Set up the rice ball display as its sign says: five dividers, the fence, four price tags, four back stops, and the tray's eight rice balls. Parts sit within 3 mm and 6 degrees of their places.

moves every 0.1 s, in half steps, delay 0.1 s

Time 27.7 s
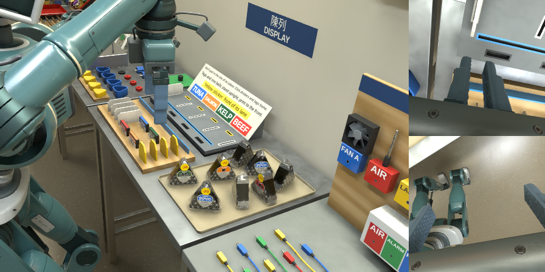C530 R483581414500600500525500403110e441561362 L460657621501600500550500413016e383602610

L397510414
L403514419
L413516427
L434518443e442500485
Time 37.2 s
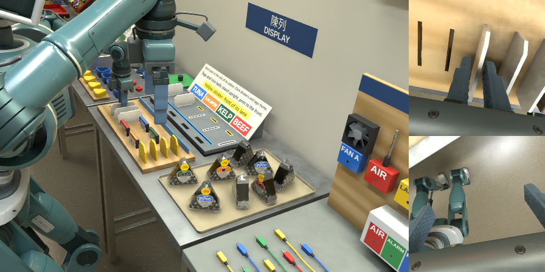C530 R483581414500600500525500403110e441561362 L436671589499600501550501413016e365602608

L500500500
L499500498500500500484
hold
L500500500
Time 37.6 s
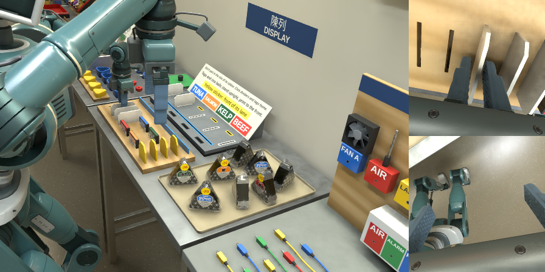C530 R483581414500600500525500403110e441561362 L436671589499600501550501413008e365602608

hold
hold
hold
L500480500
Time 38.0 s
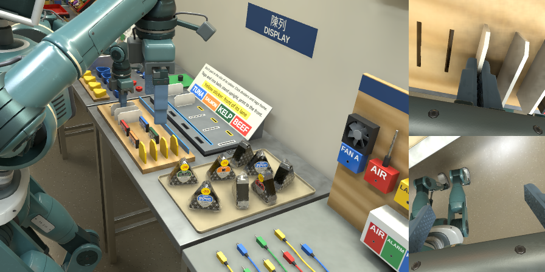C530 R483581414500600500525500403110e441561362 L436671589499600501550501413003e365602608

L503454500
L521424501
L544410500
L578424501
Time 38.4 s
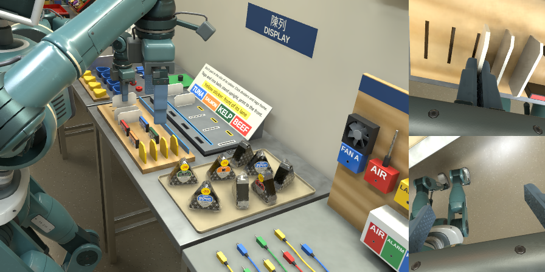C530 R483581414500600500525500403110e441561362 L440657589499600501550501413003e368602608

Re501500502 L608448503e610496512
L625474505e625492505
L630492505e623492493
L629512504e620498483
